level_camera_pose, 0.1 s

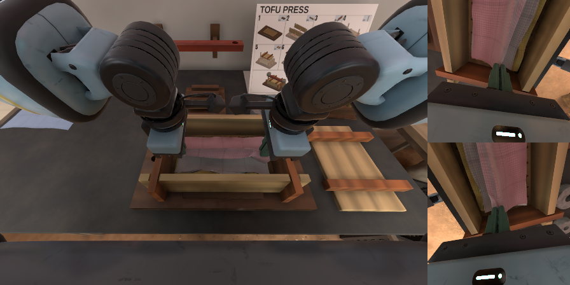R 122 296 185, 0 99 12, 0 -12 99, 2. L -78 297 191, 0 99 12, -1 12 -99, 2. Base. Head 0 55. Camera 406, 0 82 57, 100 0 0
R530574296500599512500488599002 L480574298500599512499512401002 B500500500 E500500

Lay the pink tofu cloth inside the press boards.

R530576294500599512500488599001 L480577296500599512499512401000
